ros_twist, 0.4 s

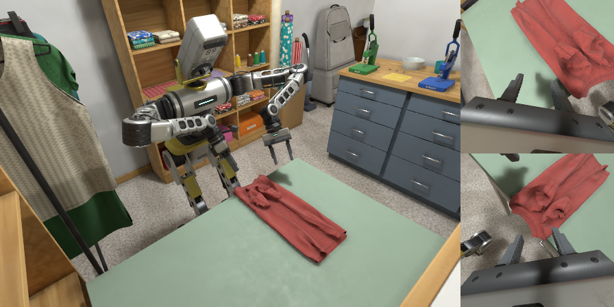R 357 -47 885, 50 22 -84, 80 -48 35, 58. L 457 132 882, 60 -17 -78, -64 -69 -34, 55. Base. Camera 1031 -527 1523, -68 47 -57, 60 79 -7

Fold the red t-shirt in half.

right_twist: {linear: {x: 0.024, y: -0.043, z: -0.007}, angular: {x: -0.11, y: -0.29, z: 0.45}}
right_gripper: {position: 0.061}
left_twist: {linear: {x: -0.063, y: -0.047, z: -0.001}, angular: {x: 0.25, y: -0.23, z: -0.63}}
left_gripper: {position: 0.061}
cmd_vel: {linear: {x: 0.000, y: 0.000}, angular: {z: 0.000}}
